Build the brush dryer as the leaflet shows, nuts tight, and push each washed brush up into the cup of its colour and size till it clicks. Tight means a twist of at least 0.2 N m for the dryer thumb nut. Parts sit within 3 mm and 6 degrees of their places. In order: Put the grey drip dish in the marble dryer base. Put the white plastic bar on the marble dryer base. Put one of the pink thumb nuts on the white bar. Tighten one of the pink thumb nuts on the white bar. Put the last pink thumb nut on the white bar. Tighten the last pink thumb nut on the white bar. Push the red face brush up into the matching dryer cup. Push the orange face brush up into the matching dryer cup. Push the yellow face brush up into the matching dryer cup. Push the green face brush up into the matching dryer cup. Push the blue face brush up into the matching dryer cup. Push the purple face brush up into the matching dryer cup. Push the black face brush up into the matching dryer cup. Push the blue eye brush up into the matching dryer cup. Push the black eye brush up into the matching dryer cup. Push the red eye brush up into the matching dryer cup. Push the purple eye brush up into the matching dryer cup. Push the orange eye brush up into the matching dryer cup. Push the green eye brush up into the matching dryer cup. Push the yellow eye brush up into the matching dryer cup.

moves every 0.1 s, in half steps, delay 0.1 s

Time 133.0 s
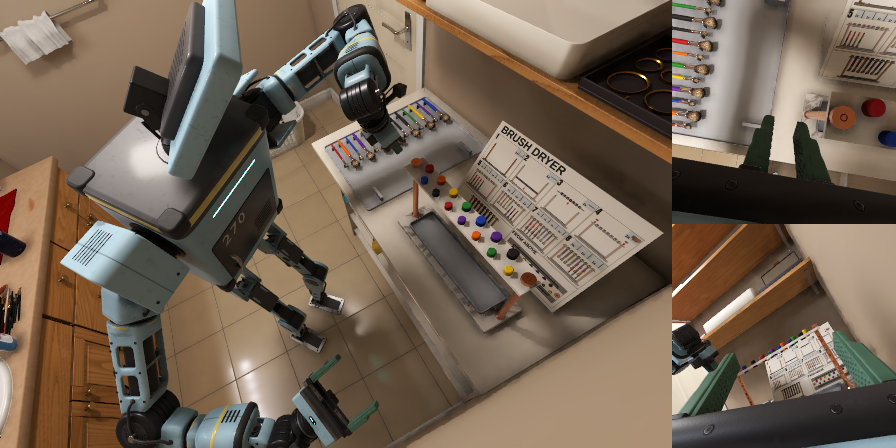C556 R476671268577455545561532427100e358682251 L509658410533591526544510411022e488610472

L489526629514454493500
R501502502 L490536627507452496500
L489542623501450498500
L488548619496450501500
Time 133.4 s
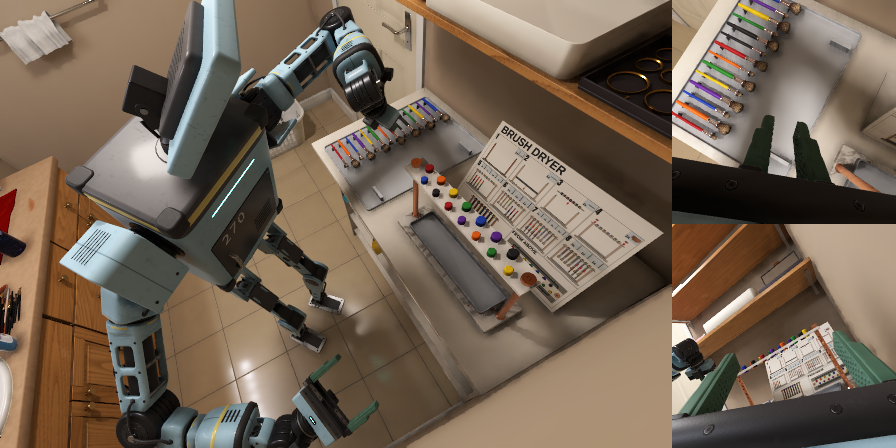C556 R476671268577455545561532427100e358682251 L507663438526587543572513431022e476618489

L491554615489448501500
L492558611485448500500
L493562608482446497500
L494564602478446496500e411546533
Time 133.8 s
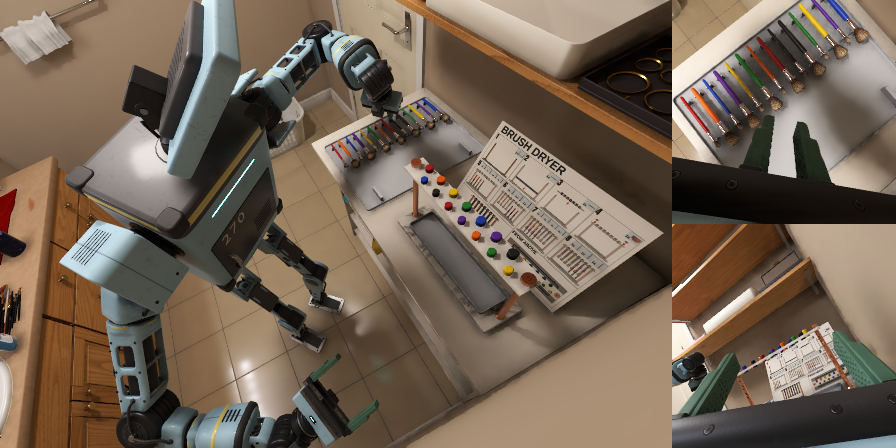C556 R476671268577455545561532427100e358682251 L505675463508590543592510463022e458629503

L495568600475446493500e415546525
L498570597471446492500e419542518
L498572597470444490500
L501572593470444488500
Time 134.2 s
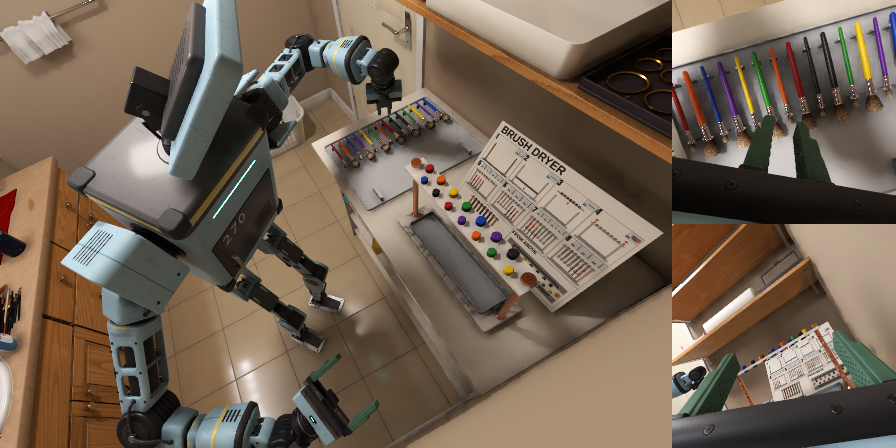C556 R476671268577455545561532427100e358682251 L504690485496597525600503502022e440638509

R500502500 L504572582472450487500e456530501
L505570567476458488500e469530498
L503562544484472492500e482522497
L503548521493488494500
